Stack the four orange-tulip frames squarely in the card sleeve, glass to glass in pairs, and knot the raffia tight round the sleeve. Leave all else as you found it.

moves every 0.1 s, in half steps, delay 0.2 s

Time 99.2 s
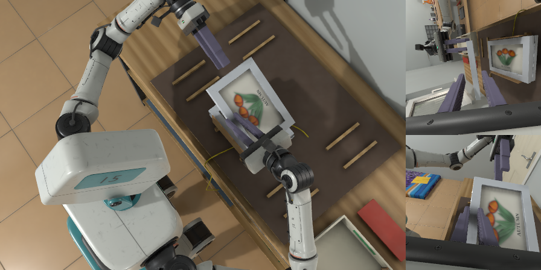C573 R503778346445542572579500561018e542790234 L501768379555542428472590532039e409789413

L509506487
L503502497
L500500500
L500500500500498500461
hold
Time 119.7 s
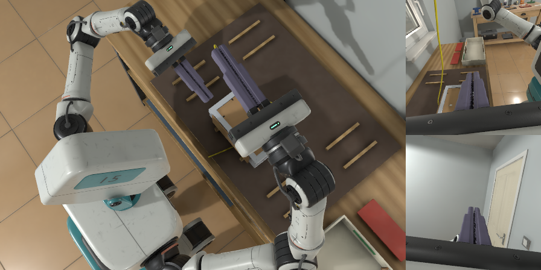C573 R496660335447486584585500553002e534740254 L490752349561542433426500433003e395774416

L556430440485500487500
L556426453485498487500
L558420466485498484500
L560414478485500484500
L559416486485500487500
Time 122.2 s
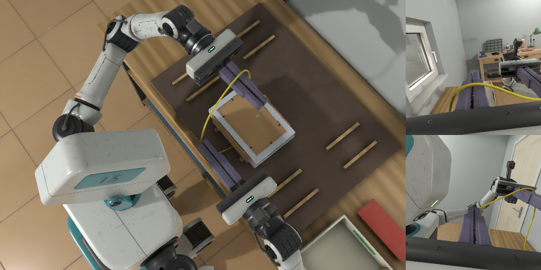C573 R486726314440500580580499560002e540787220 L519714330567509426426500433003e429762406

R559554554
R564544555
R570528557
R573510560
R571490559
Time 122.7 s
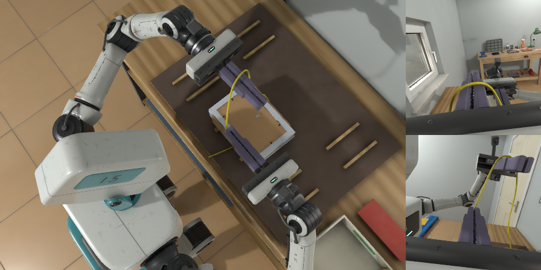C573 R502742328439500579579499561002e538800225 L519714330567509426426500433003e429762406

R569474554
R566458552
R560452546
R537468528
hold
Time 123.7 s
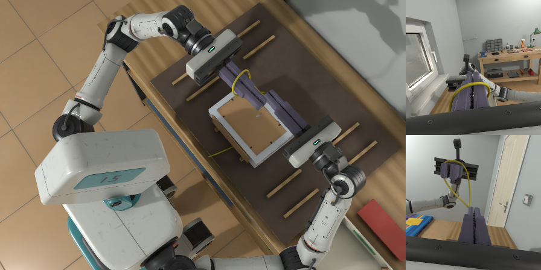C573 R525732345440500580580500560002e542790247 L519714330567509426426500433003e429762406

R504408498
R485412484
R469420472
R451438459
R444458455 L503502503
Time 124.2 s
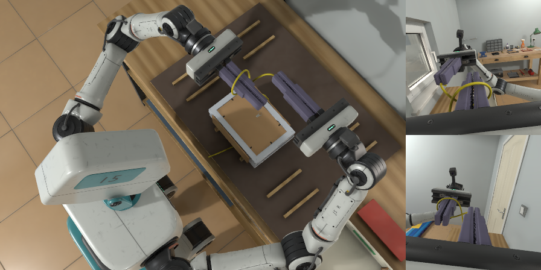C573 R525707345439501580580500561002e543770255 L519714330567509426426500433003e429762406

R469486475 L521510516501498501500
R503512503499498501500 L540522533502496504500
R537530528497498500500 L558534547502494504500
R555538544 L568540553502494504500
R559540548499500499500 L571542559502494507500
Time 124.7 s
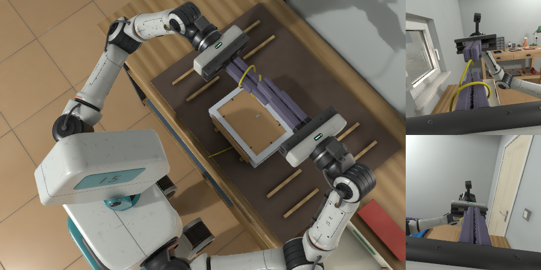C573 R519702340440501580580500560002e543767252 L525717335568510428427499431003e430763405

R560542546497500497500 L571542559502494507500
R559542545 L568544559502492507500
R556546545499500499500 L565550559502492507500
R550558543497500497500 L558560555502492507500
R544568537496502496500 L552570552502490510500
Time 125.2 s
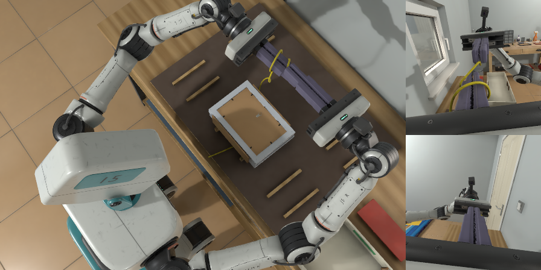C573 R535714353439503579579500561002e541766260 L544729350571516432431496428002e437766401

R541574535 L548574551502488510500
R537576531497500497500 L542578549503488511500
R524584519496498496500 L529586540503486511500
R509592505496498496500 L514594529504486514500
R501596499496498496500 L507596525504486514500
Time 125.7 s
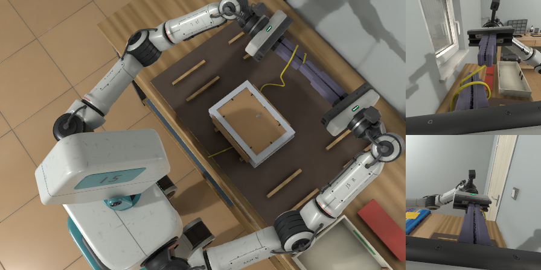C573 R547735363440508580580500560002e539769268 L557748363575525438438493422002e442770398

R497594494494498495500 L503596521504484514500
R479584481494498495500 L482586511504482517500
R457572464494496495500 L459572498504482517500
R442562451493496496500 L444562487505482518500
R433558445491496495500 L437556483505480521500
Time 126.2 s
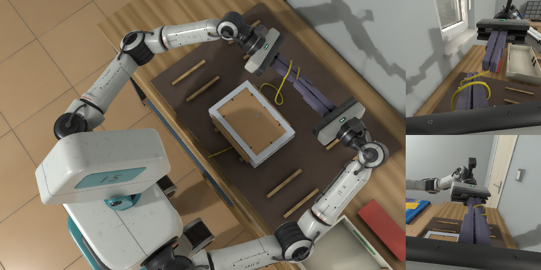C573 R545761363441515580581500559002e541785262 L556773365578538450450489414001e435778403

R429552444491496495500 L431548475505480521500
R429544444491496495500 L425544470504480522500
R426536444490496493500 L419536467504480522500
R425532443490496493500 L415530463505480521500
R425530446490498493500 L411528458505480521500e482460502
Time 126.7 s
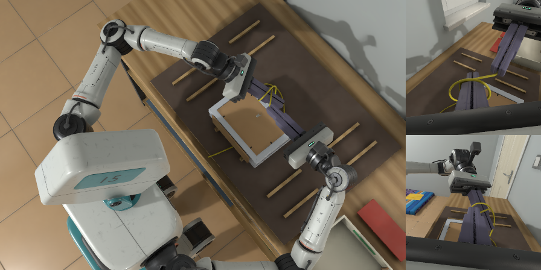C573 R528775350442523578580500560002e540800243 L537787357577555468470487406003e422774410

R426530447491498495500 L413530456505480524500e494458497
R427530450491498495500 L413530456505480524500e501460496
R427530450491498495500 L413530456507480522500
R427530450491498495500 L410530457507480522500
R431534451490498493500 L411532458507480522520
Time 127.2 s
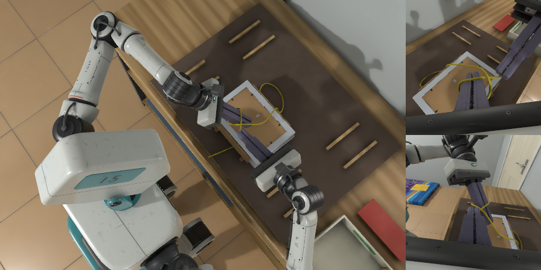C573 R507783336444533575580500560002e537803225 L514796347569571486492489401003e417764411

R445550459491498495500 L426548463507482522500
R462568468491498495500 L443566470505482521500
R473582476494498495500 L459582479504482520500
R482590481494500495500 L468590485505484518500e551512476
R488586484493500496500 L474582490505486515500e545516476
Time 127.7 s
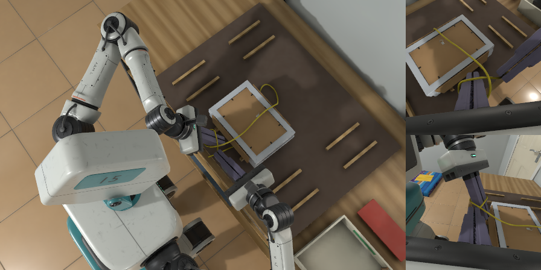C573 R492797325445542572580500560002e532802210 L495809337556583503512495401008e427757405

R491572483493498496500 L480566493503490511500e534522483
R495542490 L489538498502494507500e518514492
L496512499
R501502499
R501500499499500499500
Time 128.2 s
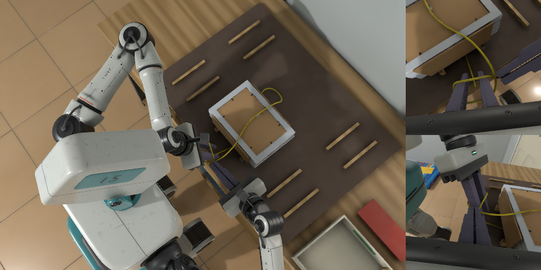C573 R489814322446546571580500561002e526804202 L490826335546588510521500402023e438761400

hold
hold
hold
R506510500 L503508503
R509518502 L507518504
R510524504 L512524505
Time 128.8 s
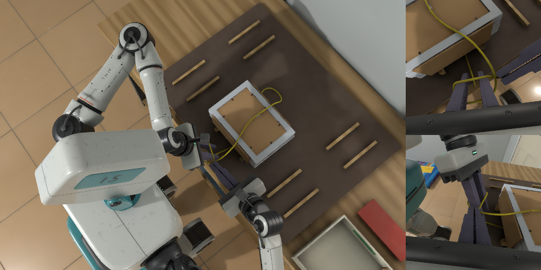C573 R489814322447547571580500561002e526804202 L490827334546588510521501402023e439761400

R512528505 L510528504
R509528502 L506528503
R504524501 L501524501
L500512500
R500504500 L500504500
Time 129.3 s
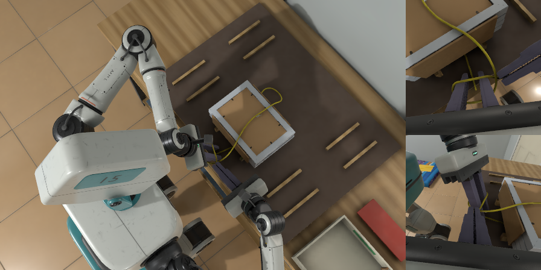C573 R491821322446547570579500561002e525806202 L492834335546588510521500402023e439766400

hold
L500502500500500500490
L500502500499500501490
L500502500499500501490
L500502500500500500490
L501502499500500500487
